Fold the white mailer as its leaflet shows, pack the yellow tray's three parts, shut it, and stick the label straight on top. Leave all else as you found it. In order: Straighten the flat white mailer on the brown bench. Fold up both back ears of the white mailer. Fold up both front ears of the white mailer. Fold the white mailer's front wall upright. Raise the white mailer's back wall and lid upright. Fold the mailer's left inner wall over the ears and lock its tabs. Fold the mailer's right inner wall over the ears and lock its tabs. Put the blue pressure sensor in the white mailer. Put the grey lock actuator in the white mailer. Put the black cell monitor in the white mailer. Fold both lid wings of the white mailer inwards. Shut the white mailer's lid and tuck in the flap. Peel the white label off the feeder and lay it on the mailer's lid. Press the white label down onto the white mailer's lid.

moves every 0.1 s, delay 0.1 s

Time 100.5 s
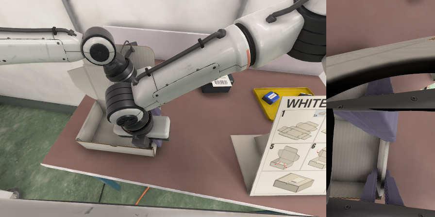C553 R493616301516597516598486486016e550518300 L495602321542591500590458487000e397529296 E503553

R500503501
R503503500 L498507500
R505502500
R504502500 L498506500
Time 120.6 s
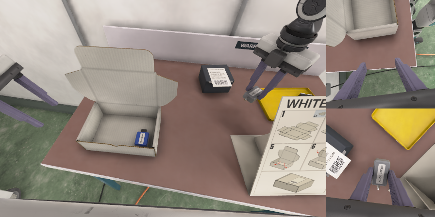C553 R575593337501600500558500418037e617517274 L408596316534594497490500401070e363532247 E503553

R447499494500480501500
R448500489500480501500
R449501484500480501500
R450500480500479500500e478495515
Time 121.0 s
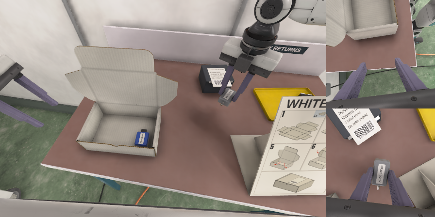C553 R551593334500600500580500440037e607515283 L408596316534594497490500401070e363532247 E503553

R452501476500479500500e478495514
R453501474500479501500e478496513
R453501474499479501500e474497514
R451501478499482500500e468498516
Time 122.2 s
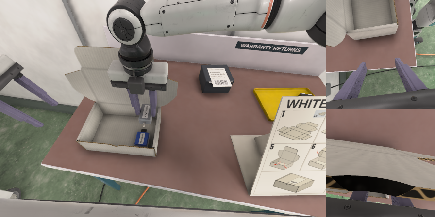C553 R483594317501600499599499490037e557514300 L408596316534594497490500401070e363532247 E503553

R461514504
R478510503
R494504502
hold
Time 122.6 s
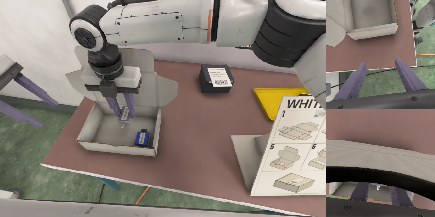C553 R469598318501600500599499490037e540519298 L408596316534594497490500401070e363532247 E503553

hold
hold
hold
R500515500
R500531500
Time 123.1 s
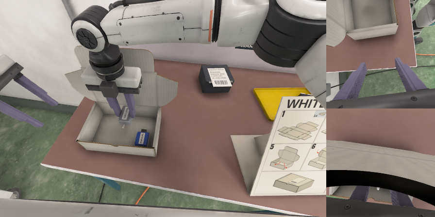C553 R469599319500600500599500490037e541519298 L408596316534594497490500401070e363532247 E503553

R500538500
R500535500e496517501
R500527500e495511500
R500518500500500500510
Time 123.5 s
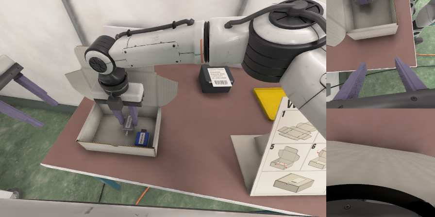C553 R469613319500600500599500490037e539527299 L408596316534594497490500401070e363532247 E503553

R500510500
hold
hold
hold
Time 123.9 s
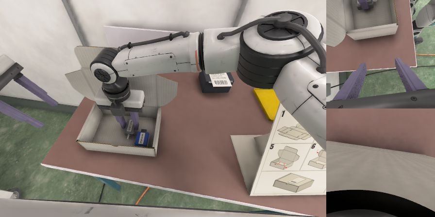C553 R469618319500600500599500490046e538530299 L408596316534594497490500401070e363532247 E503553

hold
R500495500
R500476500
R501456500500500500503
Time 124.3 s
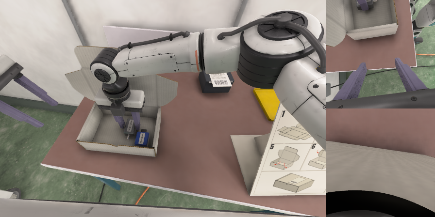C553 R469618319500600500599500490047e538529299 L408596316534594497490500401070e363532247 E503553

R509451499
R520458498500500500508e523473501
R535476497e536479502
R548492496499500500511e548487502
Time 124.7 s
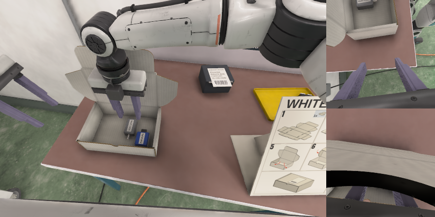C553 R473599318500600501599500490050e545518299 L408596316534594497490500401070e363532247 E503553

R554500495e553493500
R556501496499500499506e554494496
R555501497e551497493
R555500499500500499503e550498489
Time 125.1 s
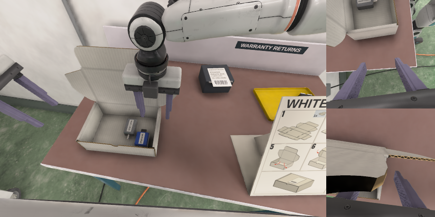C553 R496597317500600500599500490067e568514299 L408596316534594497490500401070e363532247 E503553

R555500504e548499486
R553500511499501500500e542501485
R551500518499502500500
R550499523499503499500
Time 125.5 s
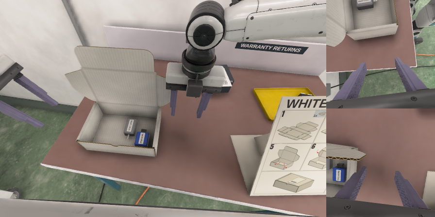C553 R520596319499600500599501489070e590513293 L408596316534594497490500401070e363532247 E503553

R549499525
R548499526500502499500
R548499525501503499500e521503486
R549499522e519501486
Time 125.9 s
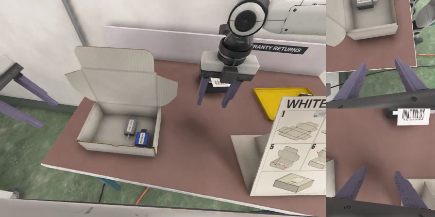C553 R545596331500600500599500485070e605517285 L408596316534594497490500401070e363532247 E503553

R551500517500502499500e520503484
R553500512500502500500e521506483
R554500508500502500500e522505480
R555501504e520504480
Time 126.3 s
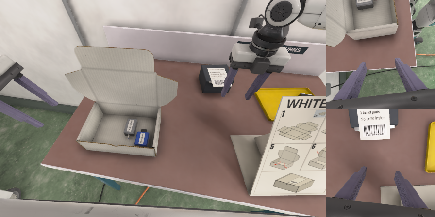C553 R565596337500600500598500482070e612518279 L408596316534594497490500401070e363532247 E503553

R555501503500502499500e518504480
R554500503e516505481
R554500503501501499500e513503484
R554501502500502499500
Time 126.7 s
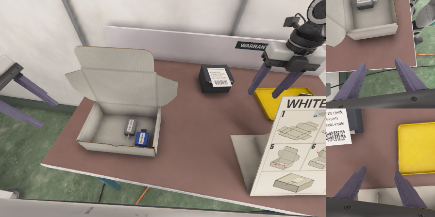C553 R592596339500600500598500480070e622521269 L408596316534594497490500401070e363532247 E503553

R554501502
R555501503500501500500
R555502503501502499500
R554504503
